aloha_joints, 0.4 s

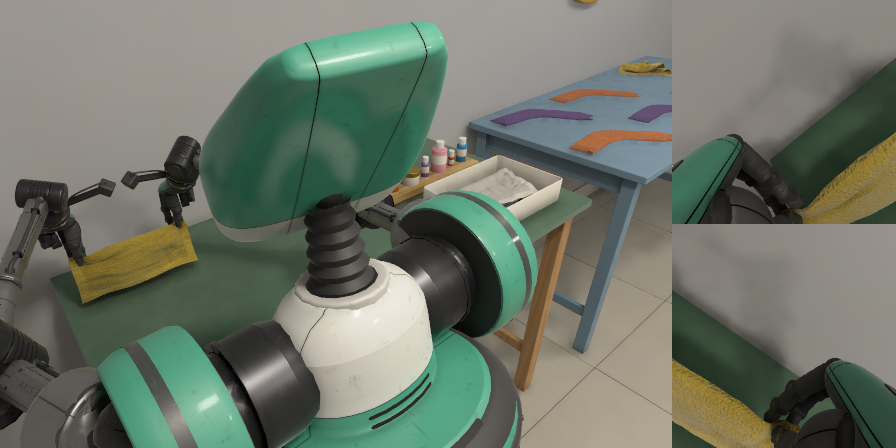R joints 92 10 -66 57 43 -77 47, 718 -37 131, 0 0 -100, 100 -7 0, 0, tips 15 46 122, 27 57 126, 5 61 124, -10 43 56, -22 42 51. L joints 91 28 -65 62 56 -69 27, 732 176 131, 0 0 -100, -100 7 0, 0, tips 15 -36 124, 24 -49 125, 6 -50 125, -10 -43 56, -22 -42 51. Torso joints 185. Base. Camera -251 250 694, 68 -51 -53, -62 -78 -4
[1.595, 0.489, -1.142, 1.080, 0.981, -1.209, 0.471, 0.00, 0.015, -0.036, 0.124, 0.024, -0.049, 0.125, 0.006, -0.050, 0.125, -0.010, -0.043, 0.056, -0.022, -0.042, 0.051, 1.606, 0.169, -1.147, 0.994, 0.745, -1.350, 0.817, 0.00, 0.015, 0.046, 0.122, 0.027, 0.057, 0.126, 0.005, 0.061, 0.124, -0.010, 0.043, 0.056, -0.022, 0.042, 0.051, 0.185, 0.000, 0.000, 0.000]

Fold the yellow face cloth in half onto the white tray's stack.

[1.649, 0.474, -1.117, 1.056, 0.998, -1.267, 0.444, 0.00, 0.020, -0.072, 0.107, 0.018, -0.031, 0.116, 0.005, -0.032, 0.115, -0.011, -0.043, 0.056, -0.021, -0.042, 0.051, 1.661, 0.151, -1.116, 0.969, 0.763, -1.401, 0.784, 0.00, 0.019, 0.073, 0.107, 0.020, 0.037, 0.118, 0.005, 0.049, 0.118, -0.011, 0.043, 0.055, -0.022, 0.042, 0.051, 0.185, 0.000, 0.000, 0.000]
